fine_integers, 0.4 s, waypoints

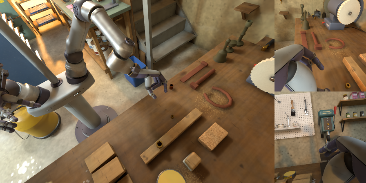R 424 -68 219, 66 56 -50, 74 -40 54, 106, tips 16 -12 136, 28 115 137, 5 116 138, -18 116 134. L 624 424 89, 62 -8 -78, 1 -99 10, 23, tips 16 -20 136, 25 -83 138, 5 -37 98, -11 -31 88. Camera 888 171 611, -53 27 -80, 60 79 -12
42379,-6816,21898,-20893,-17171,-15694,10560,1640,-1215,13572,2838,11469,13733,550,11575,13786,-1762,11578,13388,62423,42438,8907,28755,600,10059,2337,1641,-1973,13649,2532,-8262,13796,550,-3659,9813,-1090,-3072,8790

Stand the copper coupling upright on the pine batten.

42397,-6817,21902,-20911,-17169,-15697,10560,1639,-1214,13573,2838,11469,13733,550,11575,13786,-1762,11577,13388,55511,53066,5237,28972,2284,10100,2372,1652,-2001,13650,2493,-8191,13792,550,-3667,9812,-1087,-3054,8739
